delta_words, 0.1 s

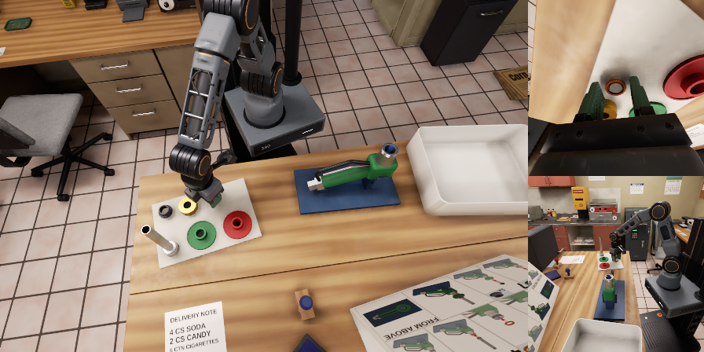R -191 709 332, 0 100 0, 80 0 -60, 42. Base. Camera 741, -4 87 49, 100 5 0

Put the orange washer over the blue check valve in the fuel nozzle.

R down 2 B500500500
